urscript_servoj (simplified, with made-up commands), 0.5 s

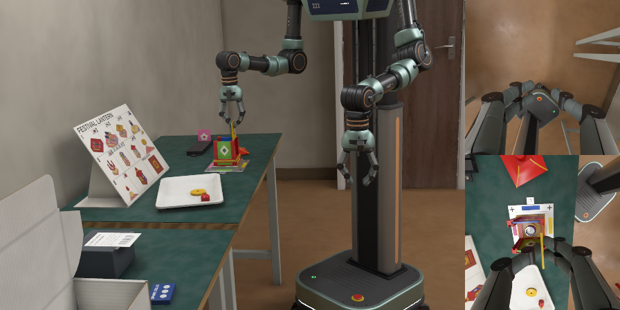R joints 1 1 102 0 -103 -131, 417 -240 171, -1 0 -100, -66 75 1, 0, tips 0 -8 145, 12 7 146, -12 7 146. L joints 10 21 72 20 -83 126, 461 395 94, 1 0 -100, 68 -74 0, 26, tips 0 22 146, 12 -20 146, -12 -20 146. Torso joints 917. Base. Camera 1592 1356 583, -57 -78 -26, -80 60 -7
right: servoj([0.0133, 0.0092, 1.7772, 0.0087, -1.8032, -2.2935])
right: rq_move(255)
right: set_thumb([0.000, -0.008, 0.145])
right: set_index([0.012, 0.007, 0.146])
right: set_middle([-0.012, 0.007, 0.146])
left: servoj([0.1707, 0.3583, 1.2583, 0.3541, -1.4405, 2.2067])
left: rq_move(203)
left: set_thumb([0.000, 0.022, 0.146])
left: set_index([0.012, -0.020, 0.146])
left: set_middle([-0.012, -0.020, 0.146])
set_torso([0.917])
set_base([0.000, 0.000, 0.0000])

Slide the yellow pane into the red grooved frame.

right: servoj([0.0104, 0.0079, 1.7503, 0.0072, -1.7738, -2.2938])
right: set_thumb([0.000, 0.006, 0.138])
right: set_index([0.012, -0.003, 0.141])
right: set_middle([-0.012, -0.003, 0.141])
left: rq_move(202)
left: set_index([0.012, -0.021, 0.147])
left: set_middle([-0.012, -0.021, 0.147])
